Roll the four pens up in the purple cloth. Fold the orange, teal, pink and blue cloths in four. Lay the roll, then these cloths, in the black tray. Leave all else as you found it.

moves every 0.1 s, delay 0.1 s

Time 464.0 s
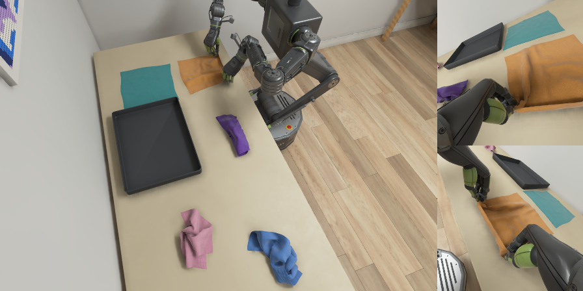C559 R493758563521598493442507419000t513542625i518551626m504550626r488547622l472549609e500700663 L511758518494598518577493564000t514452621i522443626m504446623r488448622l472446609e554702452

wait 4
R502499500t504520492i502486495m500495497r500501500 L501499501t502494498i498509497m500501500
R503499501t503510496i502492497m500499498r500505500l500504500 L502499502t502495499i498508497m501500500
R503499502t502497499i502506500m500506499r500510500l499509500 L503499503t502499500i499506498m500499501r500499500l500499500
R503499503t500496500i501505500r500507499l500507500 L504499503t502509502i500500499m500495501r500493500l500494500
R504499503t501490500i501512499m500513501r500510500l500508500 L505499503t501515503i500496499m500493501r500492500l501493500
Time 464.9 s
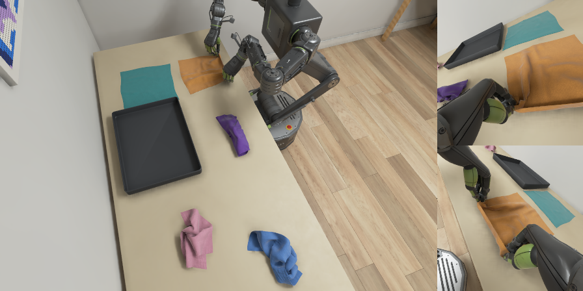C559 R493758564521598493442507419000t514540624i520553626m504553624r488553622l472555609e500700664 L511758519494598518577493564000t514453621i521443626m504445624r488447622l472445609e554702453

R504498503t500493500i501508499m500507501r500506500l500506500 L505498503t501515503i500495500r500492500l499492500
R504498503t500490500i500510500m500509501r500509500l500507500 L504498502t500514502i500491501m500493501r500491500l500492500
R503497503t500495500i500504500m500504500r500506500l500507500 L504498502t500508500i500494500l500493500
R502497504t500492500i500507500m500507500r500509500l500509500 L503497502t500508500i500493500m500493500r500492500l501492500
